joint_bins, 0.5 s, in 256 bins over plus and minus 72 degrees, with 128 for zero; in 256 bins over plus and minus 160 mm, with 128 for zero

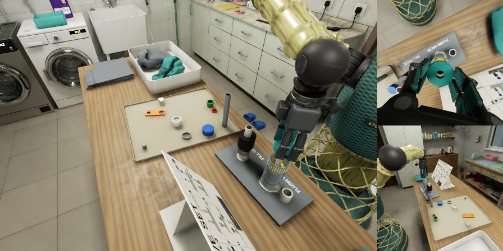R joints 137 33 57 104 -54 -79 109, 684 -102 200, 0 0 -100, 80 60 0, 55. Torso joints 456. Camera 1102 39 612, -43 -60 -67, -79 61 -3

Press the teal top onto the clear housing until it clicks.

125 128 126 131 125 132 130 104 128
